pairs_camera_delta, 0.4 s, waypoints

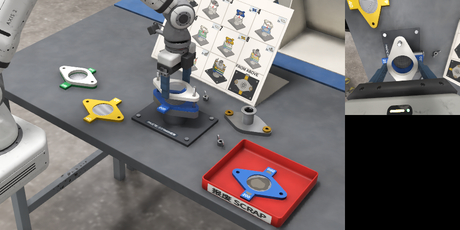R 9 -78 1565, -2 81 59, 61 -46 65, 83. Base. Camera 978, 2 -81 -59

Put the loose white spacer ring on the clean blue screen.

position x=-1 y=+22 z=+17 rotation rx=+0.0 ry=+0.1 rz=-0.1 grip=-10 | base forward=+0 left=+0 turn_left=+0.0
